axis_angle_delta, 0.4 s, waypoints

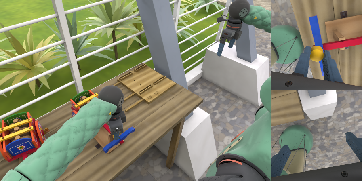R 450 -439 302, 0 0 -100, 0 -100 0, 110. L 514 263 154, 0 0 -100, 91 -42 -1, 24. Base. Camera 103 526 833, 54 -50 -67, -68 -73 0

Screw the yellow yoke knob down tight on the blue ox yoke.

right position: 0.0 -0.1 0.0
left position: 0.4 -2.2 -0.4; rotation: -0.03 -0.03 1.00 7.4; gripper: 0.0
base: 0.0 0.0 0.0
